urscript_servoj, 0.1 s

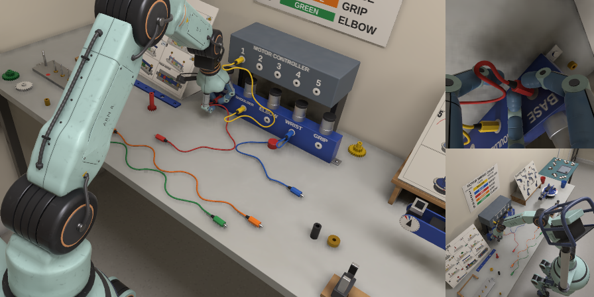R joints -13 24 90 -7 30 7, 604 134 39, 39 7 -92, 90 16 40, 21, tips 0 -29 139, 15 3 138, -12 -1 137. Torso joints 118. Base. Camera -253 -500 729, 63 44 -64, 62 -78 8
servoj([-0.2254, 0.4215, 1.5771, -0.1185, 0.5294, 0.1206])
rq_move(217)
set_thumb([0.000, -0.029, 0.139])
set_index([0.015, 0.003, 0.138])
set_middle([-0.012, -0.001, 0.137])
set_torso([0.118])
set_base([0.000, 0.000, 0.0000])

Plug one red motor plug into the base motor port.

servoj([-0.2251, 0.4223, 1.5759, -0.1177, 0.5300, 0.1202])
rq_move(193)
set_index([0.021, 0.011, 0.138])
set_middle([-0.022, 0.011, 0.142])
